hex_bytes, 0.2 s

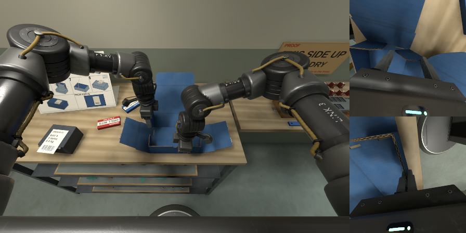R 26 592 283, -13 99 1, -1 1 -100, 3. L -117 561 426, 0 100 0, 1 0 100, 72. Base. Head 0 52. Camera 644, 0 79 62, 100 0 0

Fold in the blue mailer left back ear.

800800800800800800FF97FF7307CC80080080057F800800800800800
